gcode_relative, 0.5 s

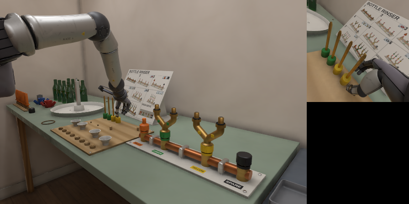R 580 67 51, -8 30 -95, 97 25 0, 38, tips 13 14 104, 20 65 105, 5 64 105, -8 34 55. Base. Camera -16 -775 318, 69 70 -20, 71 -71 -1

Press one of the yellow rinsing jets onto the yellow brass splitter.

G91 G1 X-2.9 Y10.5 Z-15.4
